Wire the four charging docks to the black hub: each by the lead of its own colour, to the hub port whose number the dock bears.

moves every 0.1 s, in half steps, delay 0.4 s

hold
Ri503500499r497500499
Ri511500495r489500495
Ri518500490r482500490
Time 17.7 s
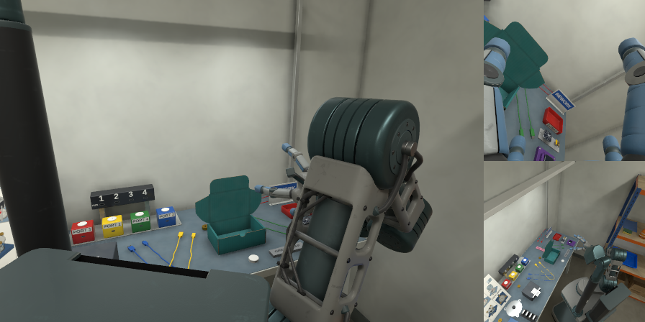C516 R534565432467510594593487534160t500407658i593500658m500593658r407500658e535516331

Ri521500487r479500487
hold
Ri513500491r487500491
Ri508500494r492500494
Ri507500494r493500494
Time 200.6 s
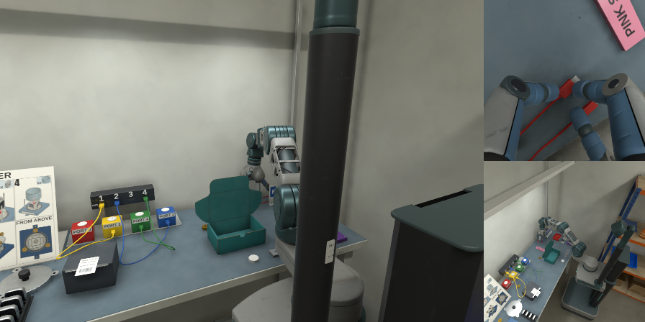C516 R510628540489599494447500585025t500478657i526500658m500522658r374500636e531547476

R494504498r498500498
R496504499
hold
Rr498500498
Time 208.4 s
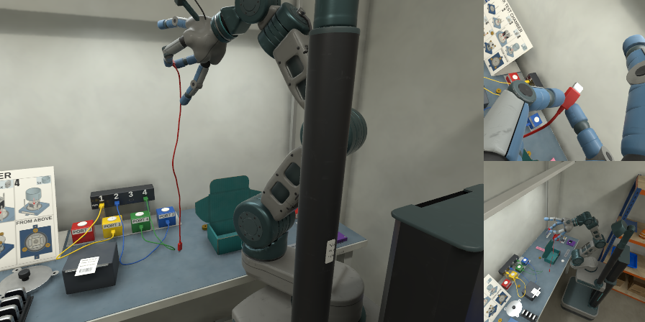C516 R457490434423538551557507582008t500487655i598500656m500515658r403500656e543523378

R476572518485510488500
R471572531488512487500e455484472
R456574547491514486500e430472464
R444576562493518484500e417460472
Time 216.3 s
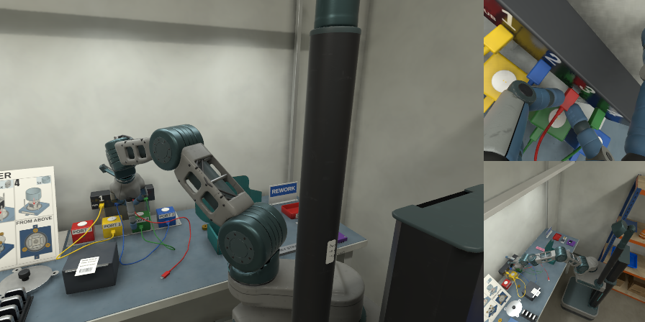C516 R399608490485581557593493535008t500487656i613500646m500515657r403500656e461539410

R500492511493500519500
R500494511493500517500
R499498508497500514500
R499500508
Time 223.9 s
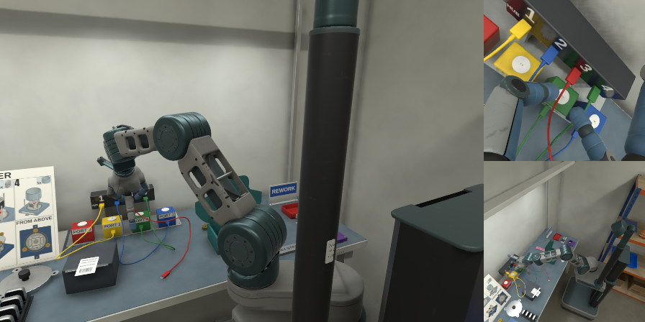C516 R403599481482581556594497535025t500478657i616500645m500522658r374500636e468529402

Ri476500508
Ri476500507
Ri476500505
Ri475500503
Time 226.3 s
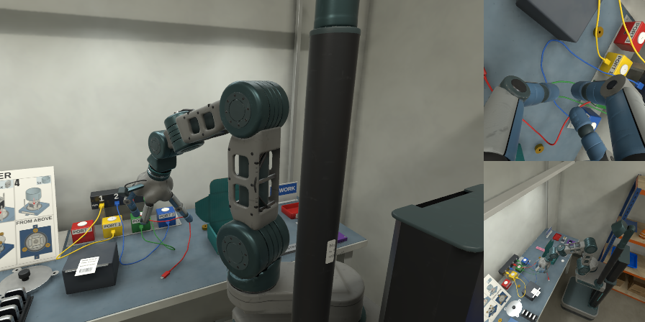C516 R431595438463589528486465593025t500478657i524500658m500522657r373500635e506512377

R531558482489446468500
R527560491486448471500
R523554496483456476500
R519544495484464481500
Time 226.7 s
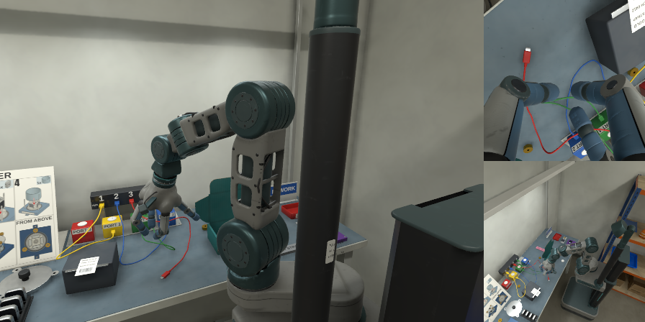C516 R441604428476596514438474574025t500478657i524500658m500522657r373500635e508512378

R512530496486474486500
R507518498490484492500
R503508499
hold
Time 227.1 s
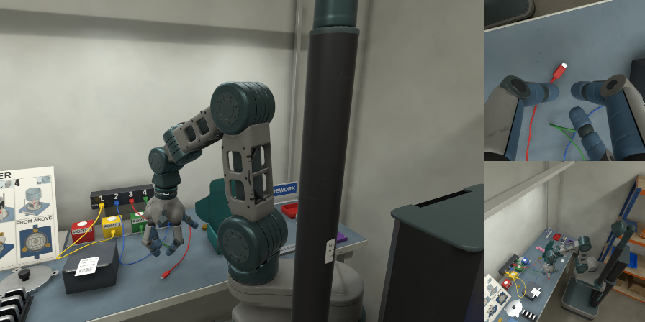C516 R446615426491600499416493553025t500478657i524500658m500522657r373500635e501512387

R502500501500500500500
hold
hold
R500516500r498500498
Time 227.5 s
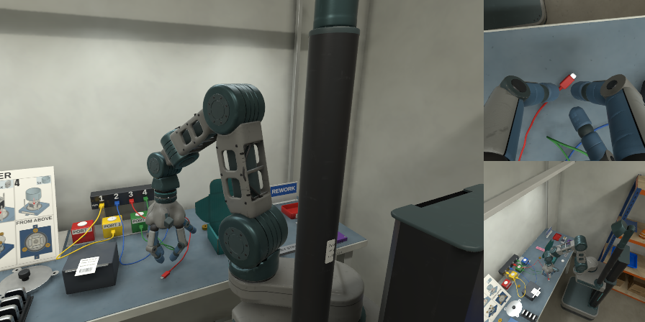C516 R447618426496600493410500544025t500478657i524500658m500522657r373500635e497513393

R497534501
R497544501
R500544500500498500500r498500498
R500536500
R499526502
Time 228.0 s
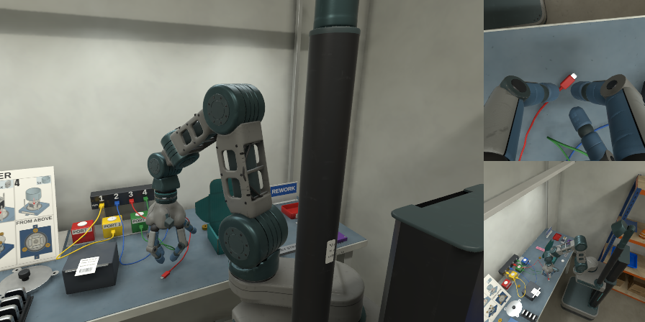C516 R448619426497600493410500544025t500478657i524500658m500522657r373500635e496513394

R500516500r498500498
R501512498
R499508497
R500506496e495502492
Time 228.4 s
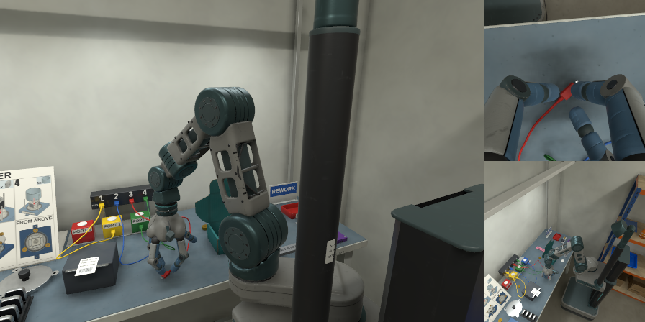C516 R447628426497600492410501544025t500478657i524500658m500522657r371500633e491515398

R498506495
R498506493
hold
hold
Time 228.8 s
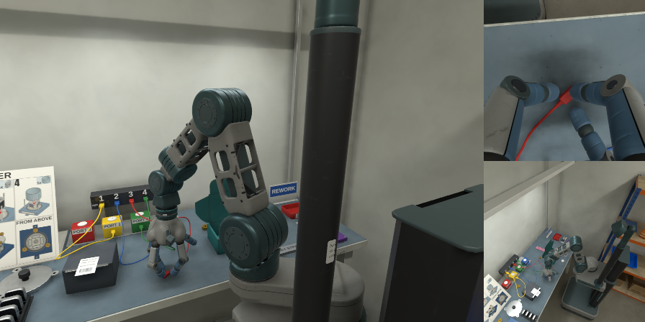C516 R447630426496600492410500543025t500478657i523500656m500522657r370500632e490515399

Ri502500501
hold
R500502500
hold
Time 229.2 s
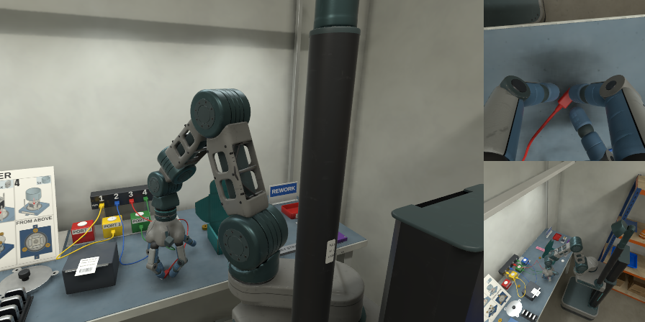C516 R447631425496600492410500543025t500478657i521500656m500522657r369500631e490516398

hold
Ri502500501
R501502498
hold
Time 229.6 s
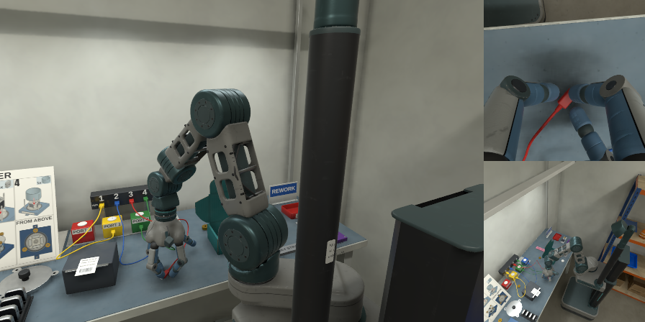C516 R447631425496600492410500543025t500478657i521500655m500522657r369500631e490516398

hold
hold
hold
Rt500503500m500498500
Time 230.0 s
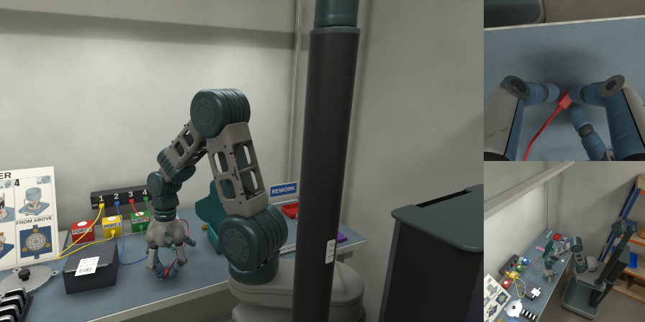C516 R446631424497600493410500543025t500478657i520500655m500522657r369500631e489516397

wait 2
Rt500503501
Rt500503501m500500501
Rm500501501
Rt500503500m500499500
hold
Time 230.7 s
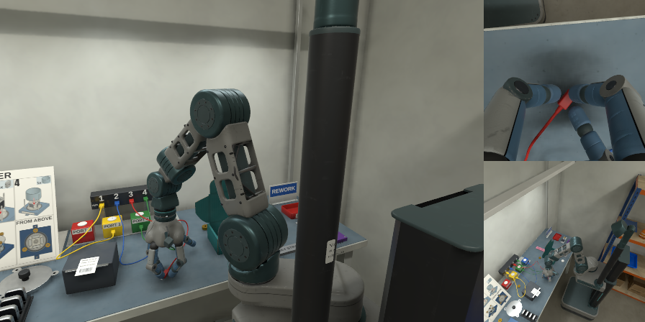C516 R446631424497600493410500543021t500481657i520500655m500521657r369500631e489516397

Rt500503500
Rt500503500
Rt500503500
Rt500503500
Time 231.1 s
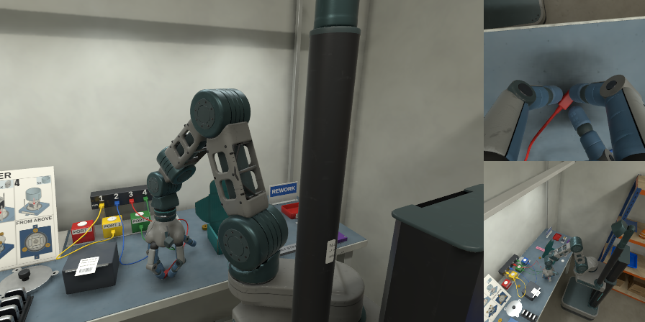C516 R447631424497600493410500543017t500484658i522500656m500520658r369500631e489516397

Rt500504500
Rt500504499
Rt500504498
Rt500501498m500498500
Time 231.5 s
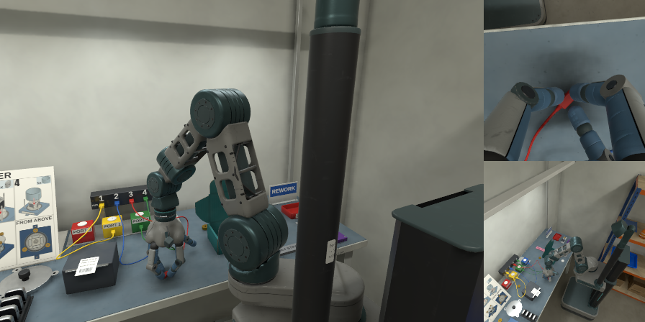C516 R447631424497600493410501543014t500487658i522500656m500520658r369500631e489516397

Rt500497500m500498500
Rt500496500m500498500
Rt500494502m500498500
Rt500497501m500498500
Rt500500501m500498500
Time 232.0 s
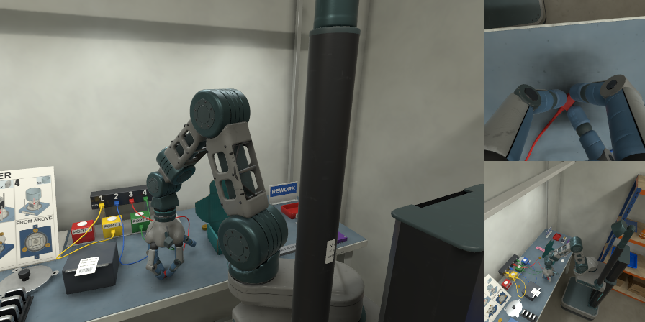C516 R447631424497600493410500543010t500490657i522500656m500519657r369500631e489516397

R502502501t500502500m500498500
Rt500503500m500498500
Rt500503500m500498500
hold
